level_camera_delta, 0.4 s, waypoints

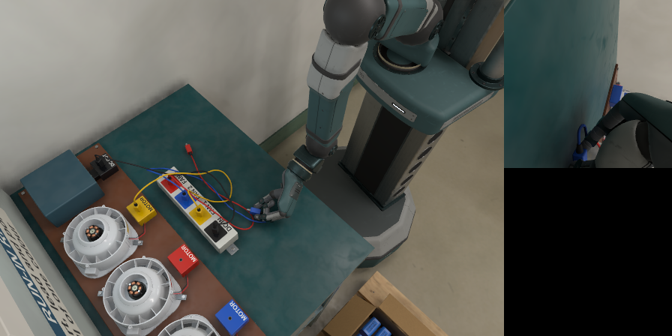R 12 902 431, -80 60 -3, 4 0 -100, 4, tips 15 32 125, 16 59 126, 7 43 71. Camera 914, -1 85 53, 100 1 0

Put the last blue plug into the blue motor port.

R500498500500500500496t502515495i502486495m500500497
